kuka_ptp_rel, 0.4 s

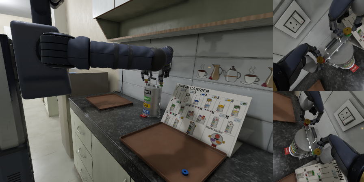R joints 87 26 -77 61 89 -62 -11, 702 -107 271, 0 -1 -100, 71 71 -1, 25, tips 15 27 124, 24 66 125, 5 67 125, -10 43 56, -22 42 51. L joints 90 19 -85 67 67 -64 37, 704 49 269, 0 0 -100, -96 28 0, 28, tips 15 -26 124, 24 -69 125, 7 -68 125, -10 -40 62, -21 -39 56. Torso joints 798. Base. Camera -26 -743 426, 61 76 -23, 78 -62 4

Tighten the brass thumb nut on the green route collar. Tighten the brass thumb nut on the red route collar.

R: PTP_REL {A1 -0.87, A2 -2.83, A3 3.09, A4 -7.18, A5 5.88, A6 -4.32, A7 -16.40}
R: GRIP(24.5)
R: SET_thumb({thumb_x -0.1, thumb_y -0.9, thumb_z 0.0})
R: SET_little({little_x -0.4, little_y -1.0, little_z 1.1})
L: PTP_REL {A1 -0.63, A2 -11.68, A3 1.07, A4 -9.38, A5 -14.47, A6 -23.11, A7 39.29}
L: GRIP(27.7)
L: SET_middle({middle_x 0.0, middle_y -1.1, middle_z 0.5})
L: SET_ring({ring_x 0.1, ring_y 0.2, ring_z 1.3})
L: SET_little({little_x -0.1, little_y 0.0, little_z 1.1})
SET_torso({t1 2.8})
